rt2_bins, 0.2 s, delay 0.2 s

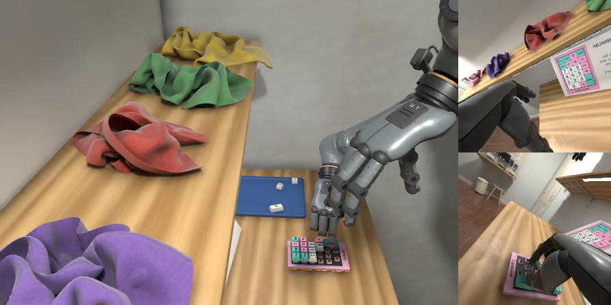R 361 -297 53, 10 18 -98, 68 71 20, 8, tips 17 30 124, 25 65 125, 6 44 75, -13 40 66. L 497 1 393, 0 0 -100, -100 0 0, 96, tips 17 13 122, 29 -106 123, 6 -107 125, -18 -107 121. Camera 826 399 715, -27 -84 -47, -95 32 -3

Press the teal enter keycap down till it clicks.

0 128 128 132 108 140 126 222 129 131 127 128 128 128 128 128 128 128 128 128 128 127 128 128 128 128 0 128 128 128 128 128 128 128 128 128 128 128 128
